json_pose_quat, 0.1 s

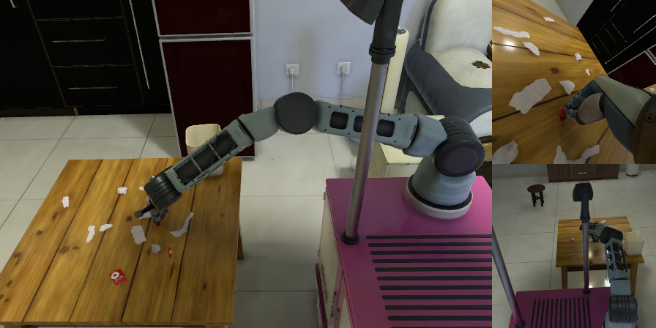R 211 812 597, 1 0 -100, 84 54 0, 0, tips 12 33 104, 19 41 105, 3 40 105, -11 38 102, -23 40 92. Camera -687 468 1517, 78 5 -62, 2 -100 -4
{"arm": {"position": [0.211, 0.812, 0.597], "rotation": [0.003, 0.480, 0.877, 0.001], "gripper": 0.000, "thumb": [0.012, 0.033, 0.104], "index": [0.019, 0.041, 0.105], "middle": [0.003, 0.040, 0.105], "ring": [-0.011, 0.038, 0.102], "little": [-0.023, 0.040, 0.092]}}

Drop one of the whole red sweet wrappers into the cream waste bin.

{"arm": {"position": [0.211, 0.813, 0.629], "thumb": [0.014, 0.044, 0.100], "index": [0.017, 0.034, 0.102], "middle": [0.004, 0.038, 0.104], "ring": [-0.011, 0.039, 0.102]}}
